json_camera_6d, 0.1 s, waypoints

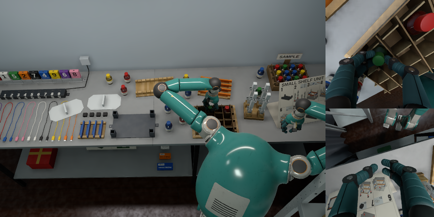R 699 120 1573, 6 57 82, -97 -17 19, 8, tips 0 -13 145, 12 11 146, -12 12 146. L 296 -2 1767, 3 58 82, 70 57 -43, 17, tips 0 17 145, 12 -18 146, -12 -16 147. Base. Camera 1551, -5 -57 -82
{"right": {"position": [0.699, 0.120, 1.573], "rotation": [-0.246, 0.801, -0.546, -0.968, -0.170, 0.187], "gripper": 0.008, "thumb": [0.000, -0.013, 0.145], "index": [0.012, 0.011, 0.146], "middle": [-0.012, 0.012, 0.146]}, "left": {"position": [0.296, -0.002, 1.767], "rotation": [0.712, -0.586, 0.387, 0.701, 0.568, -0.431], "gripper": 0.017, "thumb": [0.000, 0.017, 0.145], "index": [0.012, -0.018, 0.146], "middle": [-0.012, -0.016, 0.147]}, "base": [0.000, 0.000, 0.000]}

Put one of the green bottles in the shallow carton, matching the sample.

{"right": {"position": [0.699, 0.120, 1.573], "rotation": [-0.245, 0.801, -0.546, -0.968, -0.172, 0.183], "gripper": 0.007, "thumb": [0.000, -0.012, 0.145], "index": [0.012, 0.011, 0.146], "middle": [-0.012, 0.012, 0.146]}, "left": {"position": [0.297, -0.001, 1.769], "rotation": [0.713, -0.586, 0.386, 0.701, 0.569, -0.431], "gripper": 0.002, "thumb": [0.000, 0.006, 0.142], "index": [0.012, -0.011, 0.143], "middle": [-0.012, -0.007, 0.144]}, "base": [0.000, 0.000, 0.000]}
